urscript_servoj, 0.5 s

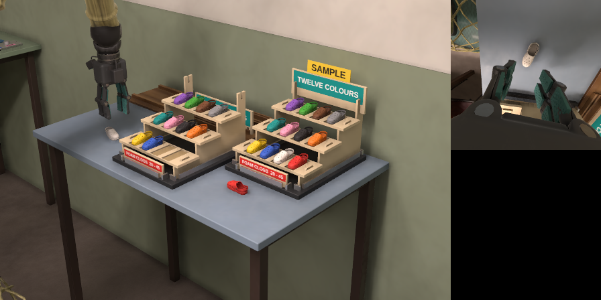R joints 143 4 24 122 -38 -30 -38, 597 -62 100, 0 -1 -100, 100 -1 0, 49. Torso joints 615. Base. Camera -283 -1617 793, 58 69 -43, 76 -65 -2
servoj([2.4889, 0.0771, 0.4112, 2.1267, -0.6628, -0.5211, -0.6698])
rq_move(144)
set_torso([0.615])
set_base([0.000, 0.000, 0.0000])

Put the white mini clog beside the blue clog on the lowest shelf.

servoj([2.4389, -0.0235, 0.3962, 2.1035, -0.5982, -0.4361, -0.5253])
set_base([0.000, 0.000, 0.0001])
